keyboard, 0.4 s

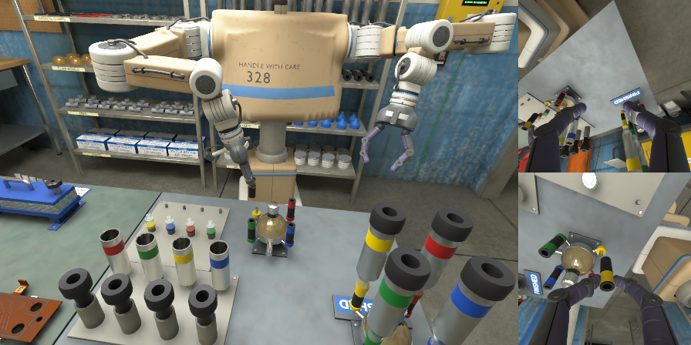R -9 442 645, 33 94 6, -16 0 99, 12, tips 0 -11 144, 0 17 145. L 326 357 622, -21 94 -28, 79 0 -61, 54, tips 0 36 146, 0 -35 147. Base. Camera 1357, 1 54 84, 100 -3 0

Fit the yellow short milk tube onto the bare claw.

R> d11 f23 s5 e1 x12
